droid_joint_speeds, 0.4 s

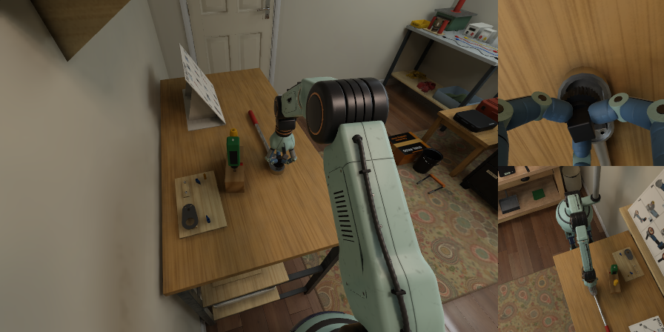R joints 8 48 74 1 52 -53, 599 -90 57, 1 0 -100, 71 70 1, 18, tips 0 -17 132, 13 8 132, -15 10 133. Torso joints 302. Base. Head -16 48. Camera 47 189 702, 64 -18 -74, -27 -96 0

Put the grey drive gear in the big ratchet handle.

[-0.03, -0.02, 0.10, -0.05, -0.17, 0.10, 0.98, 0.000, 0.000, 0.000, 0.000, 0.000, 0.000, 0.000, 0.000, 0.000, 0.000, 0.000, 0.000, 0.000, 0.00, 0.00]
